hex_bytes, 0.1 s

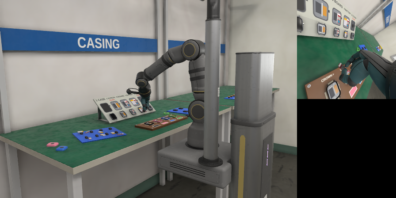R -23 290 1398, 0 100 0, 22 0 98, 3, tips 15 27 90, 16 48 91, 5 37 57. Base. Camera 364, 0 15 99, 100 2 0

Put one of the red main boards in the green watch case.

73C9208218068088B6FFF800800800800800800800800800800800800
